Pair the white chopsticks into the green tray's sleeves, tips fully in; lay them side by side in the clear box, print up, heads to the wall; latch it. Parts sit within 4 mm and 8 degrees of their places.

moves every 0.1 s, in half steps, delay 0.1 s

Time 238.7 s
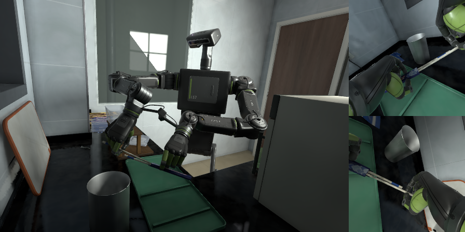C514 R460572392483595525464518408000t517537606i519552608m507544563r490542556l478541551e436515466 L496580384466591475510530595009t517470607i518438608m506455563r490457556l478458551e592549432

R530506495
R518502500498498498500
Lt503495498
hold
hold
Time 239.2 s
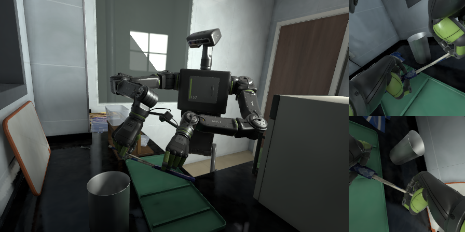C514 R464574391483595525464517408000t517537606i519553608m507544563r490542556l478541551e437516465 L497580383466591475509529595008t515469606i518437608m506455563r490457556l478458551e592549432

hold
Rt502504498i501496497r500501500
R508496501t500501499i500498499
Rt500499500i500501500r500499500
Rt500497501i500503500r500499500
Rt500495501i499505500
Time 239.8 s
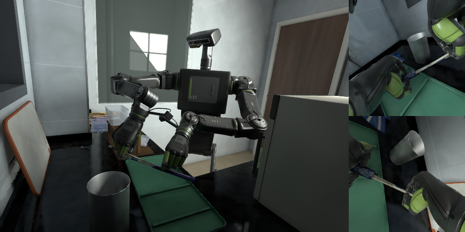C514 R464574391483595525464517408000t517536606i519554609m507544563r490542556l478541551e437516465 L497580384466591475510529595008t516470607i518437608m506455563r490457556l478458551e592549432

Rt500493500i499509498m500499505r500499504l500499501
Rt500497500i499508498m500498507l501498506
Rm499499507r500499507
Rm499500506l500499503
Ri500499499r500500504l500500502
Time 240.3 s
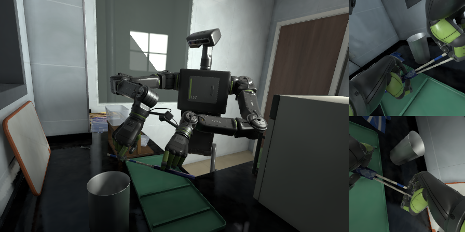C514 R465574391483595525464517408009t517531606i517566608m507543570r490540561l479539556e437516465 L496580384466591475510529595009t517470607i518438608m506455563r490457556l478458551e592549432

Rm500501503r500500502l500500502
Ri500497499r500500502
R504494502i501497499
R508482497i501496499l500500501
R506468495i501496499
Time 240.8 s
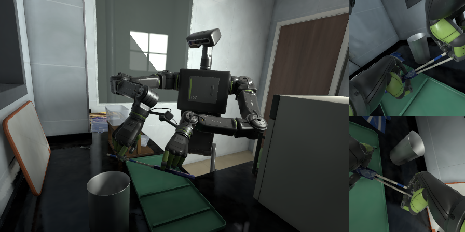C514 R465573390483595525464517408009t517531606i517566608m506544574r490540566l478539559e437516465 L496580384466591475510529595009t517470607i518438608m506455563r490457556l478458551e592549432

R484462500i501496499
R458464504i500496499
R439468508i500499500l501500500
R435472513i499501501e473482529
R435478513
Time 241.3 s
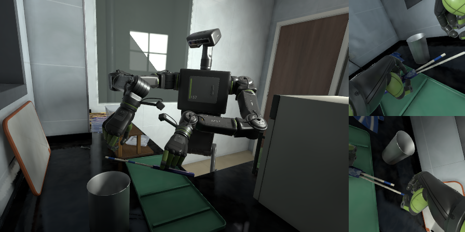C514 R455565391484596525465518408006t517531606i518561607m506544574r490540566l479539559e434513468 L496580384466591475510530595009t517470607i518438608m506455563r490457556l478458551e592549432

R441482512i500501501
R443484512
R447486512500500498500 L504492500500498504500e500494498
R470486503495502490500 L503462494504488524500e508498499
R493484495490502483500 L505428487507478544500e512506503
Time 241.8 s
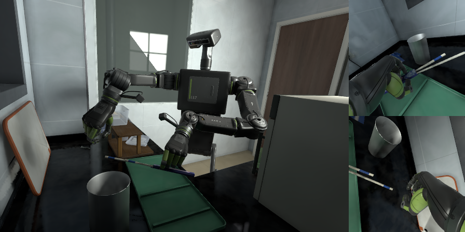C514 R439561393485596524465518408007t517531606i518563608m506544574r490540566l479539559e428510476 L496578384463590475507529595009t517470607i518438608m506455563r490457556l478458551e592549432

R505484493488502481500 L506416485508474553500e511512505
R507486493488504483500 L506414485508474555500
R506492495493502489500 L505416485504472556500
R504496500495500494500 L501418486498472555500t501494497
R502496502 L501422488493470553500e476520517
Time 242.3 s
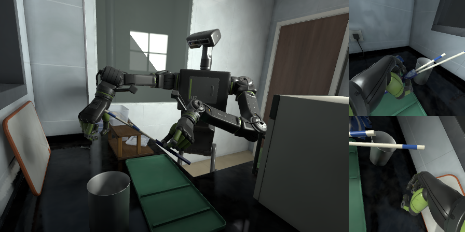C514 R440558391499599516465515407007t517531606i518563608m506544574r490540566l479539559e425511480 L496554379431564466471518594009t517470607i518438608m506455563r490457556l478458551e594553434

L501422490490468553500e468516517
L501422490487468552500e458514519
L499428490489472547500e454510517
L500456496493482531500
L502484500
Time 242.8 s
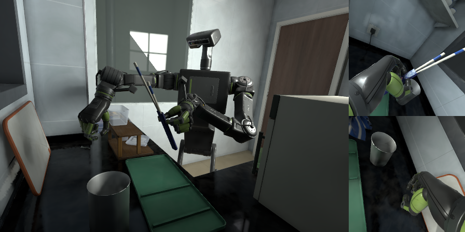C514 R440558391500599515465514407007t517531606i518563608m506544574r490540566l479539559e425511480 L495533375423523441441505580008t518470607i518438608m506455563r490457556l478458551e584557439

hold
hold
hold
hold
L496500504514514484500
L491504509529528469500
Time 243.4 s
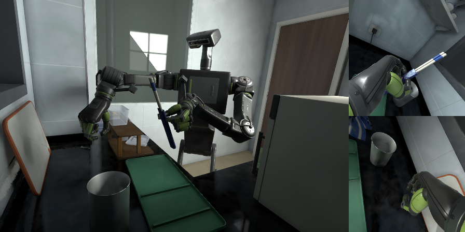C514 R440558391500599515465514407007t517531606i518563608m506544574r490540566l479539559e425511480 L495533374423523441440505580009t518470607i518438608m506455563r490457556l478458551e584557439

L491504509534534464500e508450465
L491508509534536464500e502444466
L489508509534536464500e491440469
L487508509534536464500
L487510511532538462500
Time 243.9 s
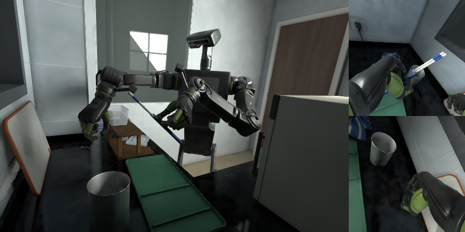C514 R440558391500599515465514407007t517531606i518563608m506544574r490540566l479539559e425511480 L491537377424560477467493594008t518470607i518438608m506455563r490457556l478458551e584545431

L491516511528540463500e474432481
L495524509525544465500e488422479
L501532506519548466500e494422483
L510540503509550471500e495444488
L516550502499554476500e497470494
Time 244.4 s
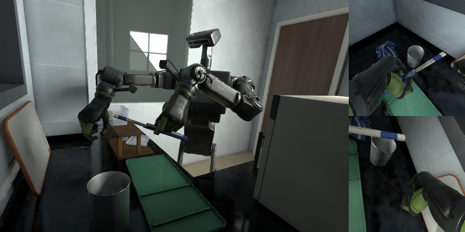C514 R440558391500599515465514407007t517531606i518563608m506544574r490540566l479539559e425511480 L490546381453585524504474597008t518470607i518438608m506455563r490457556l478458551e580524425

L524558499492556481500e502492496
L528562499488556485500e508510499
L528566501487558487500
L528566503483558490500
L528568503481558494500
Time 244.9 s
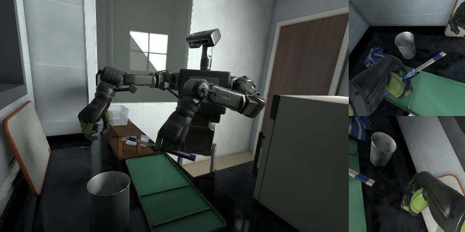C514 R440558391500599515465514407007t517531606i518563608m506544574r490540566l479539559e425511480 L497563381485593533549478584008t518470607i518438608m506455563r490457556l478458551e583527425

L528568503481558496500
L531568505481558496500
L531566505479556496500
L526568503484546498500
L521568504488534497500
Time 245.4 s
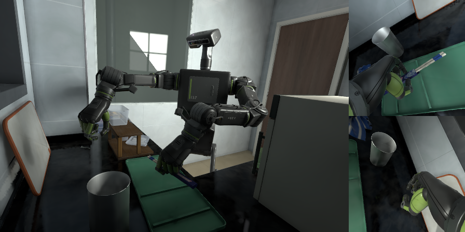C514 R440558391500599515465514407007t517531606i518563608m506544574r490540566l479539559e425511480 L504581381502598520583487554008t518470607i518438608m506455563r490457556l478458551e587534426

L511556505494520499500
L504542504
L502526504
L502512502
L502502502
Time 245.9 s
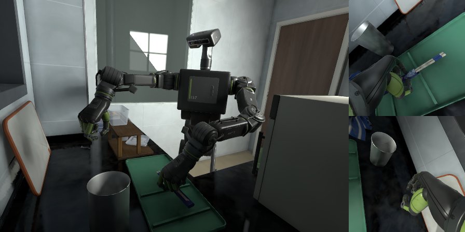C514 R440558391500599515465514407007t517531606i518563608m506544574r490540566l479539559e425511480 L506595381507599514591488540008t518470607i518438608m506455563r490457556l478458551e586541429

hold
hold
hold
Rt500499501i499501502
Rt501493509i498509511
Rt501481517i497525517
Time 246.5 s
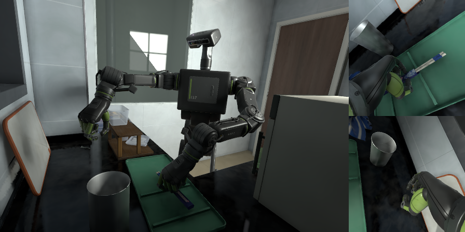C514 R440558391500599515465514407008t517531607i518564609m506544574r490540566l479539559e425511480 L506596381507599514591488540008t518470607i518438608m506455563r490457556l478458551e585541429

Rt499465516i497535513
Rt498465508i500529505
Rt498476500
Rt498489498i501507498
hold
